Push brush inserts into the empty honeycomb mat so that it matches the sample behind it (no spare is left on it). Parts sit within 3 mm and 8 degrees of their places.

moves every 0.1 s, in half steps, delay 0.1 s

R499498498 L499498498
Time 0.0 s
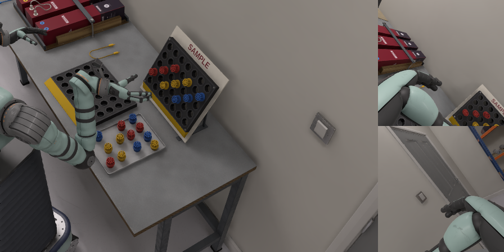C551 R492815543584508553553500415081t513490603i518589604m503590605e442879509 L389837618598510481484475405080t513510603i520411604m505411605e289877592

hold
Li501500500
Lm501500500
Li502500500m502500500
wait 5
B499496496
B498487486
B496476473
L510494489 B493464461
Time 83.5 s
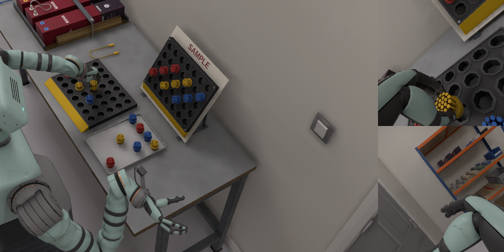C551 R527815421599508507507500400081t513490603i518589604m503590605e467879414 L437907627502600503438503422022t513478604i520442605m505444605e354840587

L495512496498498497500
L496520498498498497500
L496522498
L499514498500500500500
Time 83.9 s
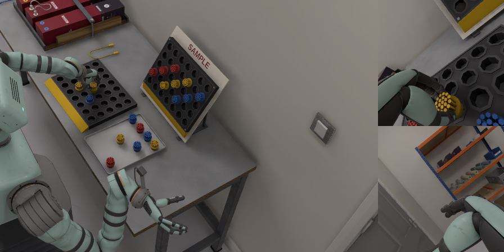C551 R527815421599508507507500400081t513490603i518589604m503590605e467879414 L436911627504600501439503421022t513478604i520442605m505444605e354842586

hold
hold
hold
L499494498
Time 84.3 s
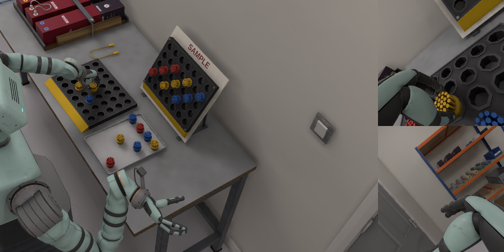C551 R527815420599508507507500400081t513490603i518589604m503590605e467879414 L436911627504600501439504421022t513478604i520442605m505444604e354843586

L498486497500498500500
L501486497500486500500
L499490498500474500500
L500502496502482499500
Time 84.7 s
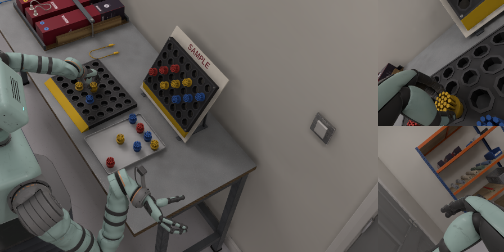C551 R528815421599508507507500400081t513490603i518589604m503590605e467879414 L436910627504600501445503416022t513478604i520442605m505444605e354843586

L500512496
L500510496500498500500
L501508497
hold
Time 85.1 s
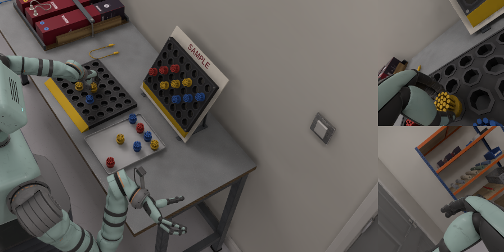C551 R527815420599508507507500400081t513490603i518589604m503590605e467879414 L436911627504600502451504413021t512478604i519442605m505444604e355845585

hold
L499518498500506500500t502481494i500508498m499508498
L499530498500508500500t503475491i499512497m499511497
L501536497498506501500t504474490m500512496
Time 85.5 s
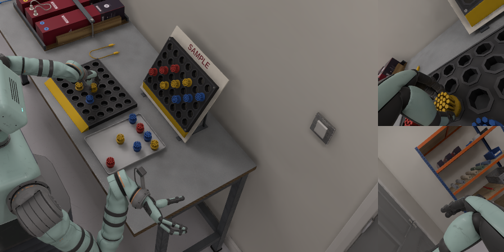C551 R527815420599508507507500400081t513490603i518589604m503590605e467879414 L436912627505600502449504414021t511478604i520443605m505445604e355846585

L501542497m500512496
L501538497
L501532497t503481494i499509498m500509497
L499514498t501493498i500503499m500503499
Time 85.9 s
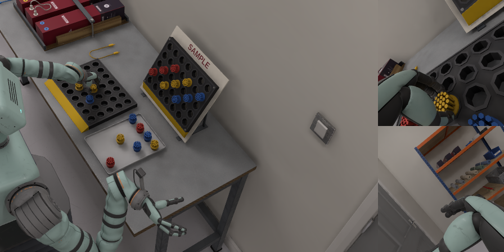C551 R527815420599508507507500400081t513490603i518589604m503590605e467879414 L436915627504600502447504415020t511477604i520443605m505444604e356847585

L499498498t500501500i500499500m500500501
L501496497t500502500i500499500m500499500
L501496497t500502500i500498500m500498500
Lt500501500i500497500m500497500
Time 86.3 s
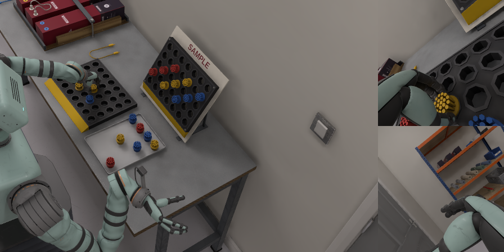C551 R528815421599508507507500400081t513490603i518589604m503590605e467879414 L436915627504600501447503415024t511480604i520441605m505444604e355846585

Lt501502500m500496501
L499494498i500499500m500497500
L499484498
L501472497503502501500t500502500m500499500e495482508
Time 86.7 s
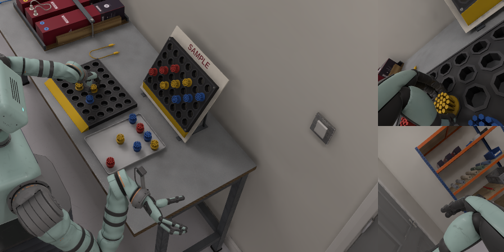C551 R528815421599508507507500400081t513490603i518589604m503590605e467879414 L436914627504600501447503415029t512481604i520439605m505440604e355846585

L505456490508506497500t501502500e489478509
L515446479515510493500t501503500i500497500m501497501e484482505
L530446464522514490500
L544452453526518488500
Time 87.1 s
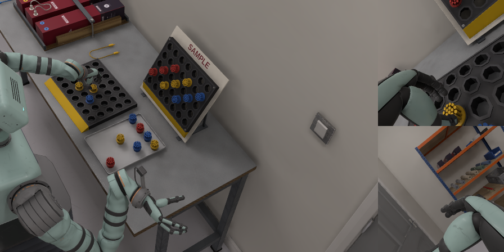C551 R527815421599508507507500400081t513490603i518589604m503590605e467879414 L439905624507599509442512419034t512484604i520437605m505438605e353842586

L555466441525520487500
L562476434523520488500
L565486435516520492500
L567492434508522495500
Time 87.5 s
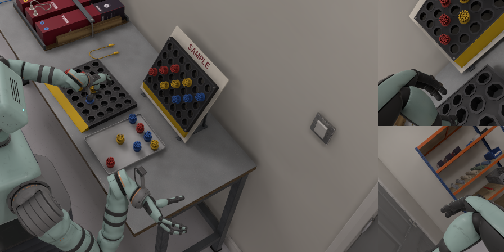C551 R527815421599508507507500400081t513490603i518589604m503590605e467879414 L452898612518595525433530432036t512485604i520436605m506436605e354848584

L568496432496522505500e555510500
L569498434485522514500e571494507
L567500438480520517500e577490505
L565500442481520519500
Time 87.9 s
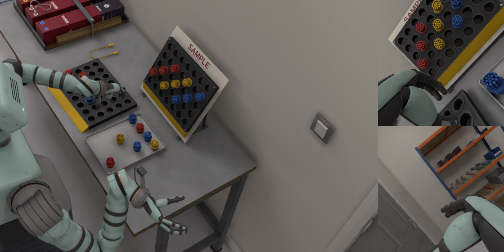C551 R528815421599508507507500400081t513490603i518589604m503590605e467879414 L467898598516597517422523442036t512485604i520436605m506436605e366851584

L556500450483518518500
L543502460485514514500
L528504473489508509500
L514504484494506506500
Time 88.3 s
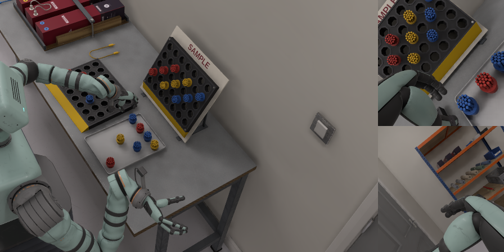C551 R528815421599508507507500400081t513490603i518589604m503590605e467879414 L479900588505600504414507450036t512485604i520436605m506436605e381849583

L505502492
L501498497498500501500
hold
hold
